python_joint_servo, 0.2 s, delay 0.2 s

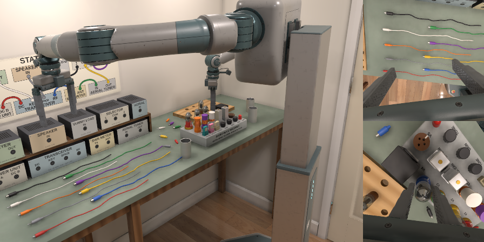R joints 50 64 -81 120 61 -75 -145, 436 -352 942, 0 0 -100, -39 92 0, 41. L joints 91 58 -97 79 -88 84 -160, 653 501 1143, 0 0 -100, 0 -100 0, 128. Torso joints 922. Base. Camera -340 1255 1577, 49 -79 -37, -86 -51 -3
right.servo_j([0.872, 1.120, -1.414, 2.097, 1.061, -1.316, -2.524])
right.gripper.move(0.041)
left.servo_j([1.593, 1.017, -1.700, 1.375, -1.539, 1.464, -2.785])
left.gripper.move(0.128)
torso.move(0.922)
base.move(0.000, 0.000, 0.000)

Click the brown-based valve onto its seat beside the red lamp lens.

right.servo_j([0.900, 1.138, -1.400, 2.131, 1.093, -1.349, -2.520])
